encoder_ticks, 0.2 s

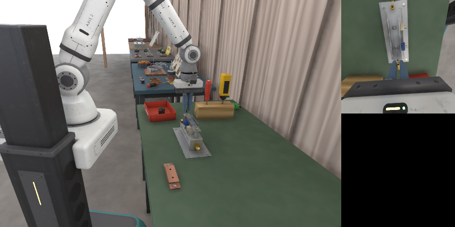R joints 71 23 121 -1 36 92, 203 -413 973, -1 0 -100, -32 95 0, 8. Torso joints 552. Base. Camera -617 -439 1310, 91 11 -41, 12 -99 2
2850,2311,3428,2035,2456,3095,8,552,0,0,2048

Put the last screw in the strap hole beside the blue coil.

2850,2320,3428,2035,2447,3096,0,552,0,0,2048
